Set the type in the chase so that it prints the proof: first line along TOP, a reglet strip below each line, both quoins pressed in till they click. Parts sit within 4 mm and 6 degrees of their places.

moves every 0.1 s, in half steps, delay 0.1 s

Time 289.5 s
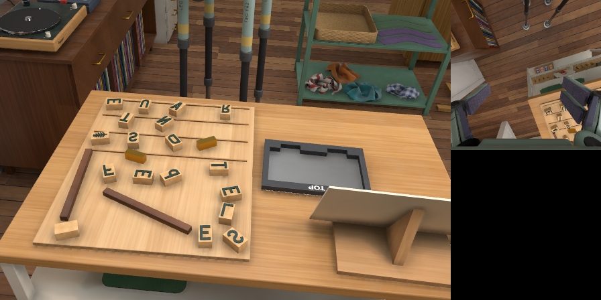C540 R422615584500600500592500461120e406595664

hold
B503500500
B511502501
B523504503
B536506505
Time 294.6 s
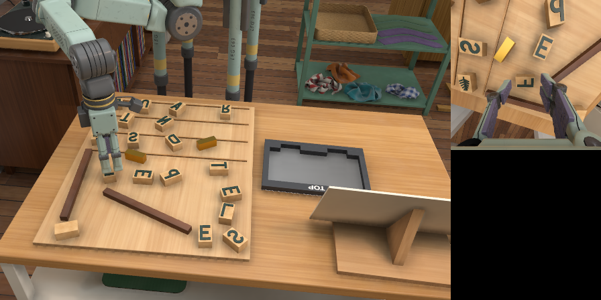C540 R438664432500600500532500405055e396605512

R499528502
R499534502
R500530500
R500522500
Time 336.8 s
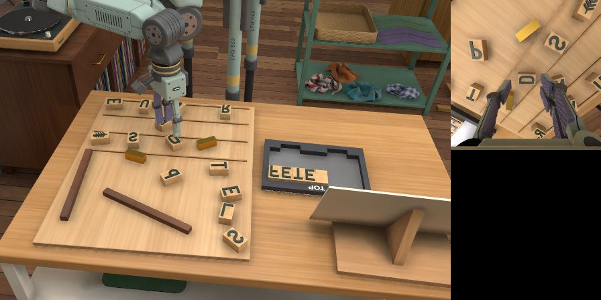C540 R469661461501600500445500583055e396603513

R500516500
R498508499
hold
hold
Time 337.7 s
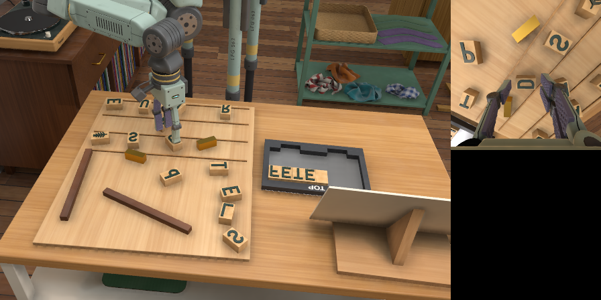C540 R469666460500600500445500584055e395605512

R500522500
R500514500500498500484
hold
R500502500500500500500
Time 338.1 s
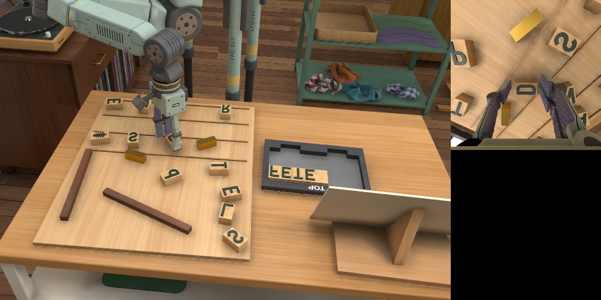C540 R469671460500600500445500584054e395607512

hold
hold
hold
R500498500500500500494
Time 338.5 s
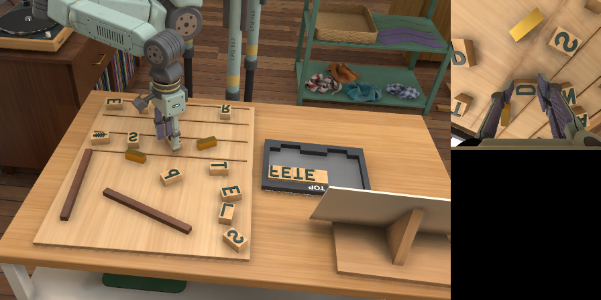C540 R469672460500600500445500584044e395607512

R500482500
R503462500500498500500
R517452496500490500500
R535458490500478500500
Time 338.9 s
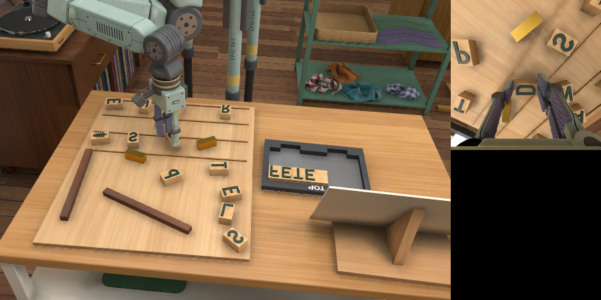C540 R469668460500600500445500583044e395605512

R562470481500458500500
R586484475500442500500e554508423
R605490470500430500500e570514410
R615492468498422499500e584516408
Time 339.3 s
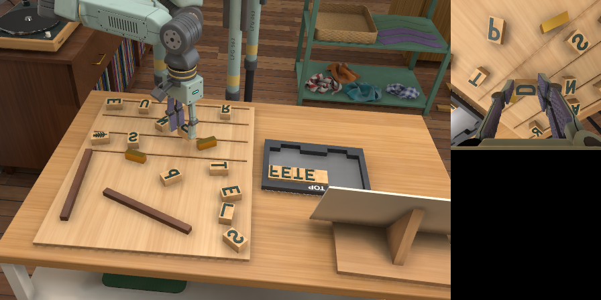C540 R481661457500600500424500565044e403604502

R616494466498420499500
R617494465498420499500
R620496465498418499500
R619498466498420499500
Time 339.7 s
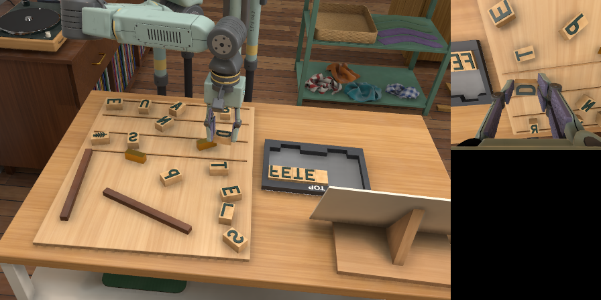C540 R505659450500600501401499513044e422606484

R618500468498420499500
R618502468498420499500
R617504465498420499500
R617506465500418497500
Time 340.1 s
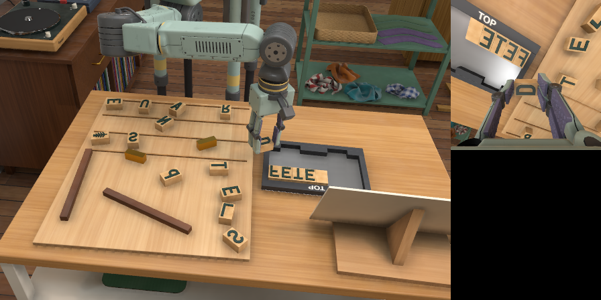C540 R530659443499600501410500456044e446610472

R620510465498418499500
R617510465497420497500
R609510469497426497500
R598510470498432499500
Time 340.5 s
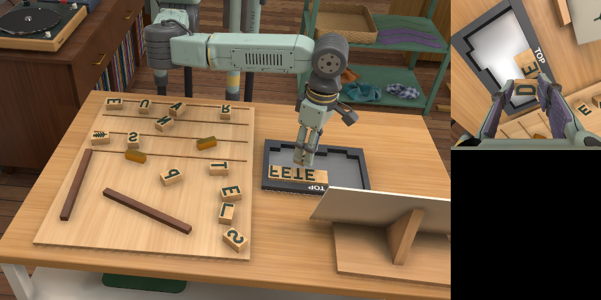C540 R555661437499600501450500413044e472613468

R574510476498448499500
R548508483497466497500
R522512489497484497500
R507518495
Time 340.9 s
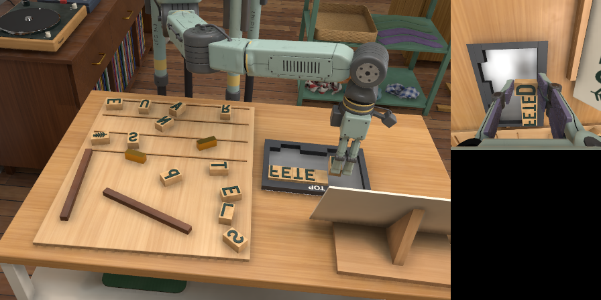C540 R572663432500600501487500401044e491616470

R500518497
R498514499
hold
hold
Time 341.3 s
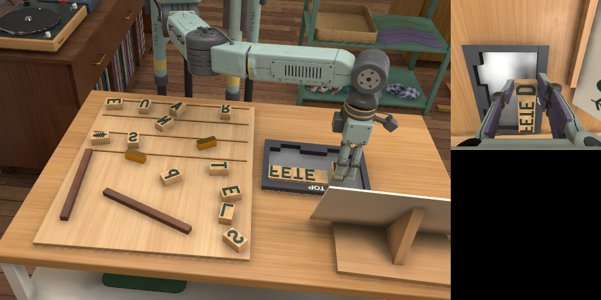C540 R572666431500600500489500401044e492617470

hold
R500514500
R500528497
R495532496
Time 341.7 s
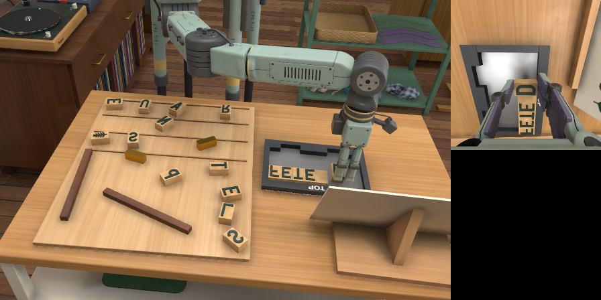C540 R572668432500600500489500401044e491618470

R493524496
R491516498
R493510499
R494506501
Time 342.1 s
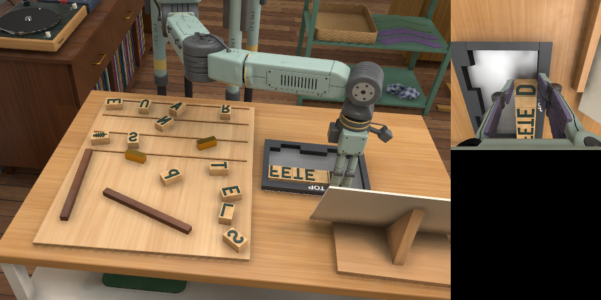C540 R571673431500600500489500401044e490621469

hold
hold
R500500500500500500500
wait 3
R500500500500500500510
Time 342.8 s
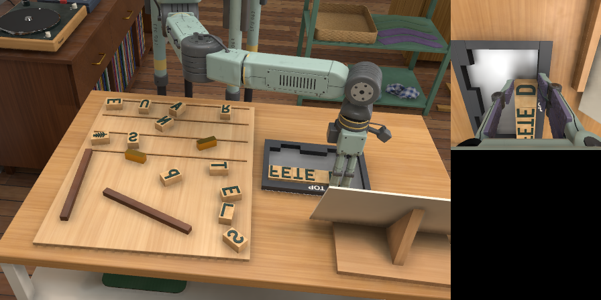C540 R571673431500600499489499401044e489621469

R500500500500500500507
hold
hold
hold
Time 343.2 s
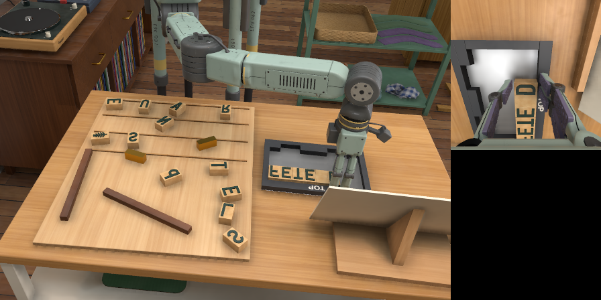C540 R571673431500600499489499401051e489621469

R500492500
R497480500502502501500
R486464498502508501500
R471456494500516500500
R446462487500528500500
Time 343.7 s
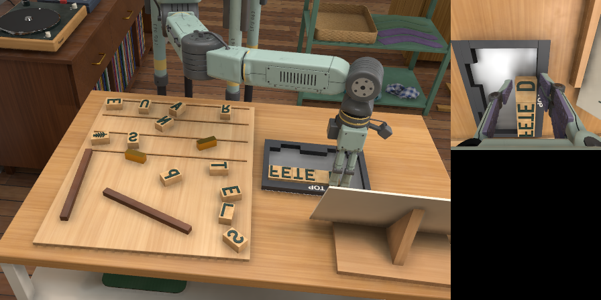C540 R570669431500600500486500401051e489619469

R420476480500542500500
R400490477500552500500
R390494476500558500500
R389494478503560500500
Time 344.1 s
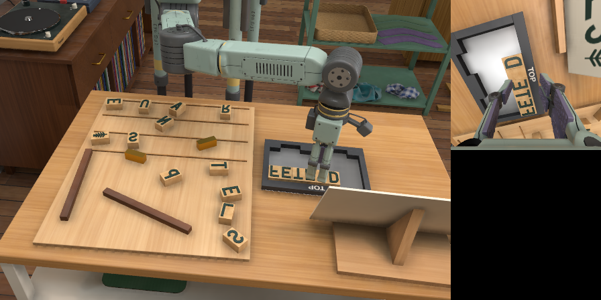C540 R555663427500600499460499408051e475615468

R387494476503560500500
R385494475502562501500
R385492475502562501500
R390492476502558501500
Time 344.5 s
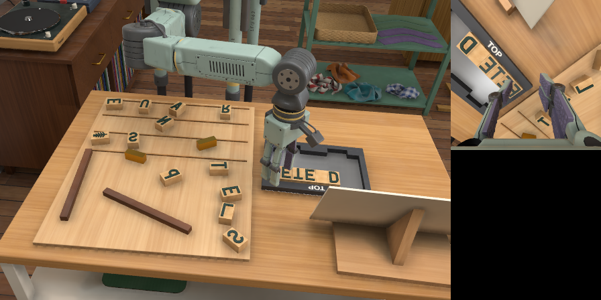C540 R531662422500600500425500434051e455613469

R399492478500552500500
R425494484499540502500
R448496488500528503500
R475508495502514501500
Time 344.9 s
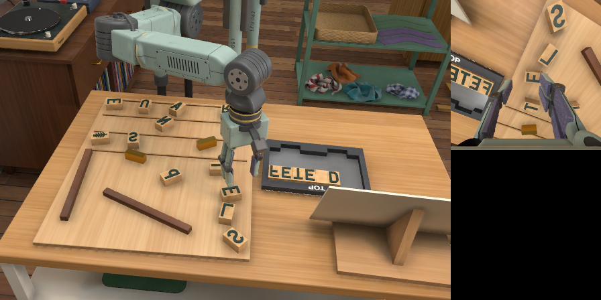C540 R511660418501600499406500467051e440611473

R491518498
R498520499
R501514498
hold
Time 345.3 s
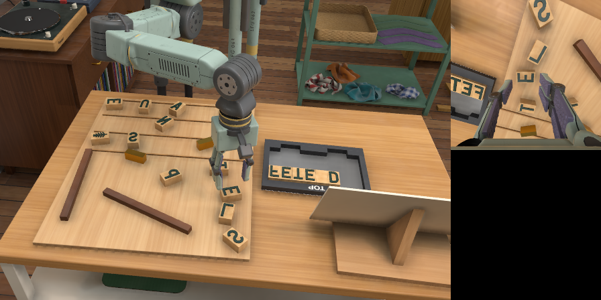C540 R507663417500600500404500473051e438612474

hold
hold
R500514500500504500500
R503528500500506500500
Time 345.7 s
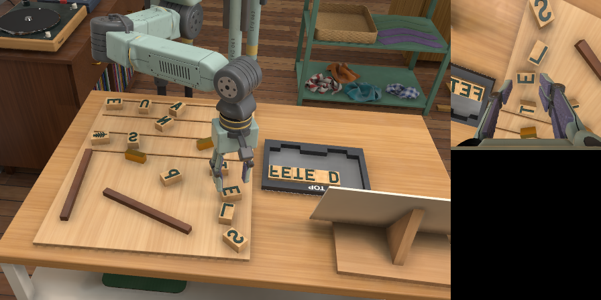C540 R507664417500600500404500473051e438613474

R501534498
R501530498
R500522500
R499514502500500500488
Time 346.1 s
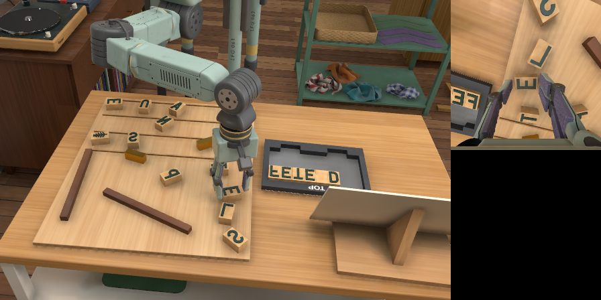C540 R508671417500600500403500475051e438616473

R500506500
R500502500
hold
hold
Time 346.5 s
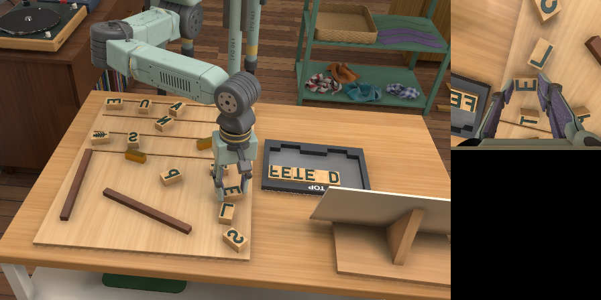C540 R508672417500600500403500475045e437616473

R500500500500500500493
R500498500500500500504
R500482500
R503462500
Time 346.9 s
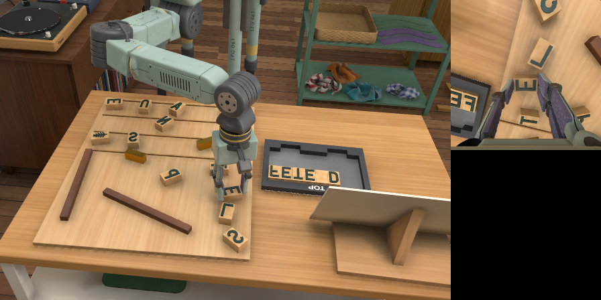C540 R508671417500600500403500475044e437616473

R517452504500492500500
R538454508500482500500
R568468512500466500500
R594484518500454500500
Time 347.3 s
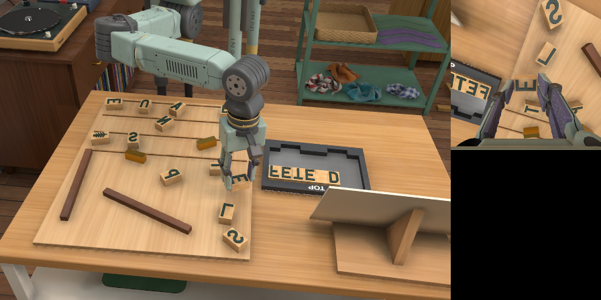C540 R513662418500600500406500467044e441612473

R614492522500446500500
R624494523500440500500
R627496525498438499500
R630500525498438499500
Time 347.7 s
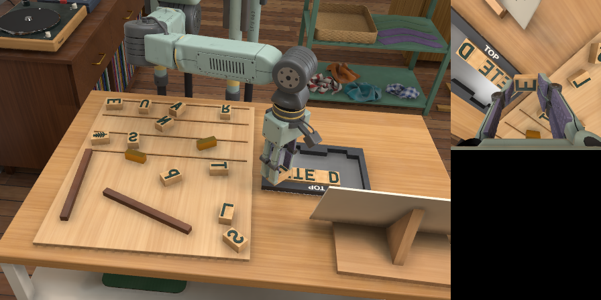C540 R537660422500600501427500432044e458612469

R627502525498438499500
R626506524498438499500
R617508522498444499500
R610510521498448499500
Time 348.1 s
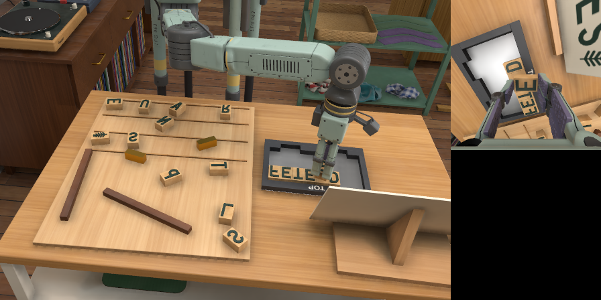C540 R563661428500600500463500407044e481613469

R581510515498460499500
R552510509498474499500
R525514505498488499500
R507518501
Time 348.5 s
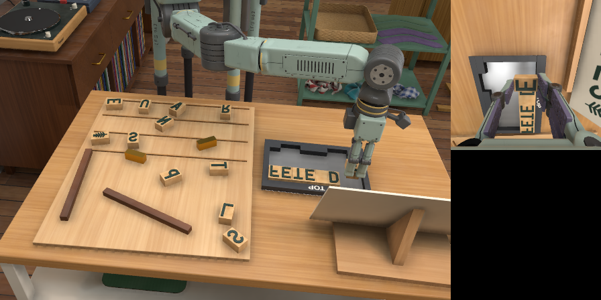C540 R579663431500600500488500401044e499615473

R501516498
R498512499
hold
hold
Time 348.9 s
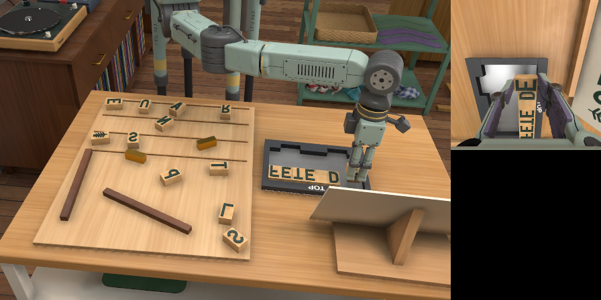C540 R579666431500600500488500401044e500617473

R500500500
hold
R500504500
R501516498
R500528497
R501530496
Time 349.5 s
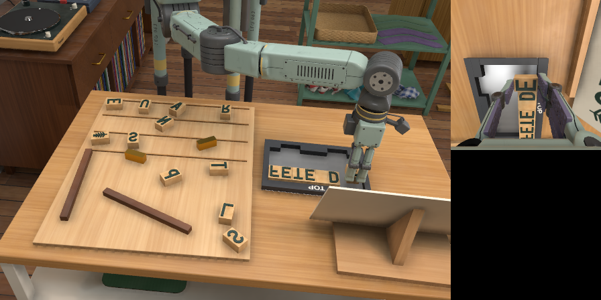C540 R579667431500600500488500401044e499618473

R499524494
R500516497
R498510499
R500504500
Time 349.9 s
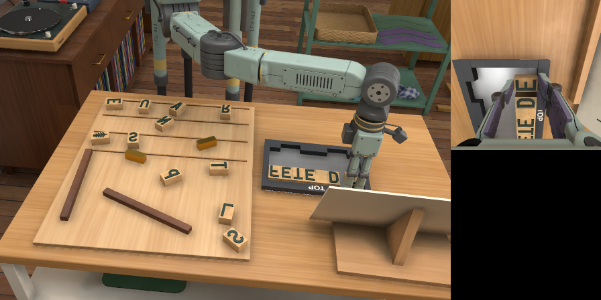C540 R579673430500600500488500401044e499620472

R500502500
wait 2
R500502500500500500510
R500502500500500500507
hold
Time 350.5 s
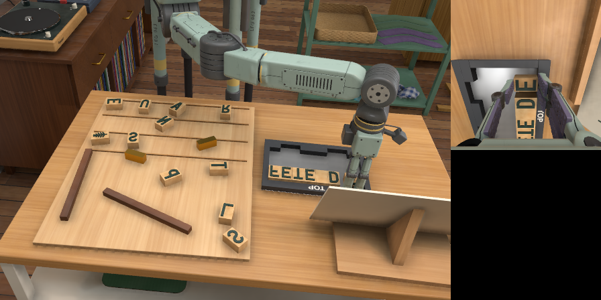C540 R579673430500600500488500401045e499620472

hold
R500494500
R500482500
R493466496500498500503
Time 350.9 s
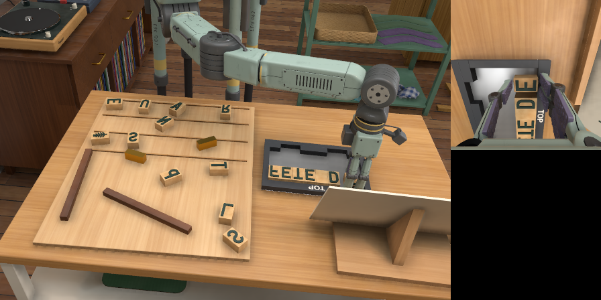C540 R579673430500600500488500401052e499620472

R478454489500492500500
R454458477500484500500
R430472465500476500500
R411486454502468501500
